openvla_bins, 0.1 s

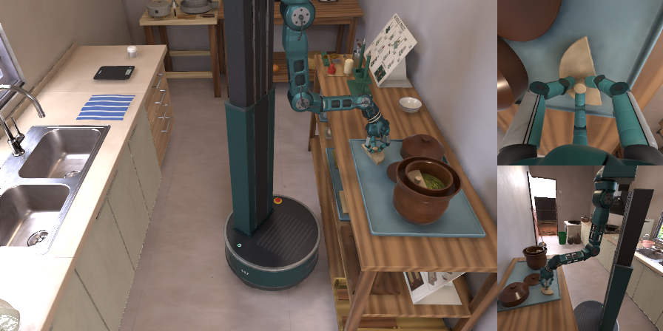R 558 -77 1709, 14 72 68, -87 -24 44, 19, tips 0 -17 153, 15 9 153, -16 9 153. Base. Camera 1127, -3 -75 -66

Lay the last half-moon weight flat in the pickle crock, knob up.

128 128 128 128 128 128 2 128 133 124 121 125 122 135 124 122 128 128 128
